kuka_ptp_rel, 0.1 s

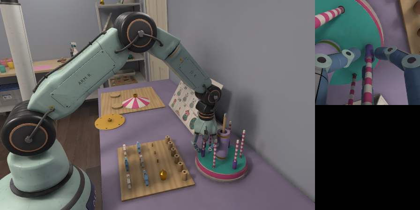R joints -6 44 89 1 41 -116, 547 68 81, 0 2 -100, -53 85 2, 25, tips 0 -20 147, 18 10 147, -17 10 147. Torso joints 304. Base. Camera 186 -549 616, 24 87 -42, 96 -29 -5

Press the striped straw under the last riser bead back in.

PTP_REL {A1 -0.08, A2 -0.03, A3 -0.37, A4 -0.04, A5 0.97, A6 0.12}
GRIP(24.6)
